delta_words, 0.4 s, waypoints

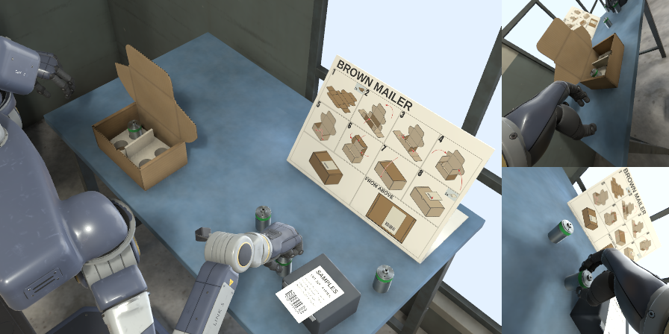R 68 1014 642, 30 95 -1, 52 -15 84, 27, tips 14 25 124, 25 67 125, 7 67 125, -10 41 57, -22 41 52. L -502 938 1095, 19 97 15, -98 18 12, 45, tips 15 -17 125, 24 -77 125, 6 -77 126, -10 -40 66, -21 -39 60. Base. Camera 1864, 0 75 67, 100 0 0

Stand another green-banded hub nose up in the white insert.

R left 3 up 44 away 22 ccw 3 tipright 1 close 15t506538484i495479493m499481492r500503498l500501499 L right 0 open 1t500500500i500500500m500500500r500500500l500500500 B500500500
